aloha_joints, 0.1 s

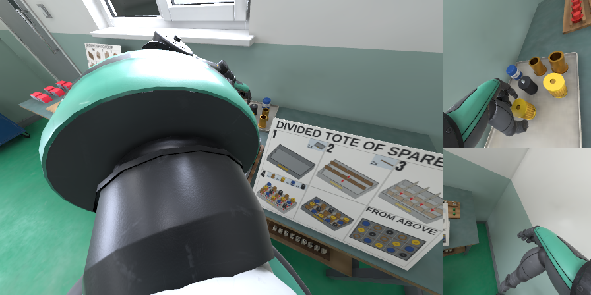R joints 10 124 32 102 117 -79 28, 418 -310 527, 0 0 -100, 100 0 0, 96, tips 15 -12 123, 21 106 124, 4 106 125, -13 107 122, -28 104 102. L joints -15 94 -20 54 -20 41 106, 364 713 58, 0 1 -100, -100 6 0, 35, tips 15 -12 124, 15 -81 126, 6 -44 74, -10 -40 66, -22 -40 59. Torso joints 281. Base. Head 71 48. Camera 62 74 532, 15 63 -76, 94 -33 -8
[-0.255, 1.633, -0.350, 0.950, -0.354, 0.718, 1.852, 0.37, 0.015, -0.012, 0.124, 0.015, -0.081, 0.126, 0.006, -0.044, 0.074, -0.010, -0.040, 0.066, -0.022, -0.040, 0.059, 0.172, 2.163, 0.553, 1.786, 2.036, -1.384, 0.488, 1.00, 0.015, -0.012, 0.123, 0.021, 0.106, 0.124, 0.004, 0.106, 0.125, -0.013, 0.107, 0.122, -0.028, 0.104, 0.102, 0.281, 0.000, 0.000, 0.000, 1.234, 0.844]

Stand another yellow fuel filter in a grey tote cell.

[-0.255, 1.633, -0.351, 0.950, -0.353, 0.717, 1.852, 0.30, 0.015, -0.017, 0.124, 0.015, -0.076, 0.126, 0.006, -0.044, 0.074, -0.010, -0.040, 0.066, -0.022, -0.040, 0.059, 0.171, 2.163, 0.553, 1.786, 2.036, -1.383, 0.488, 1.00, 0.015, -0.012, 0.123, 0.021, 0.106, 0.124, 0.004, 0.106, 0.125, -0.013, 0.107, 0.122, -0.028, 0.104, 0.102, 0.281, 0.000, 0.000, 0.000, 1.233, 0.844]
